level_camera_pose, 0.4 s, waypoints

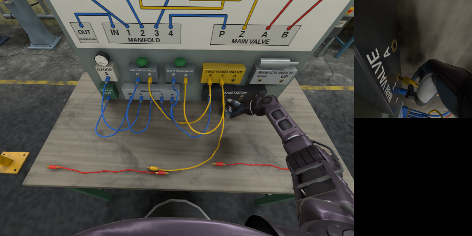R 212 572 467, -81 6 59, -4 99 -16, 4, tips 15 26 91, 15 48 93, 5 38 53, -9 36 47, -18 35 43. Base. Head 2 56. Camera 1445, 0 83 56, 100 0 0
R553643367419506559496599484004t500500500i500500500m500500500r500500500l500500500 B500500500 E500500

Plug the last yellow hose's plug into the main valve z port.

R554644367420503560495599489000t503524483i507474478r500499500l500499501
